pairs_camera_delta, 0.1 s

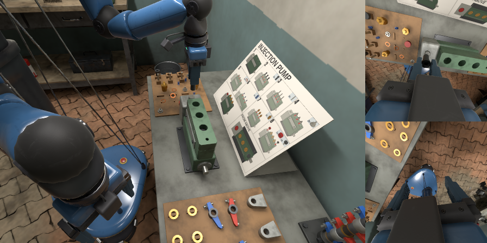R -148 180 383, -3 67 74, -56 61 -57, 94. L 37 -146 648, 0 67 74, 17 73 -66, 24. Base. Camera 590, 3 -67 -74

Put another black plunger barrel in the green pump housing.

R: position x=+0 y=+0 z=+0 | L: position x=+8 y=+34 z=-41 rotation rx=-0.4 ry=+0.0 rz=+0.0 grip=-5 | base forward=+0 left=+0 turn_left=+0.0
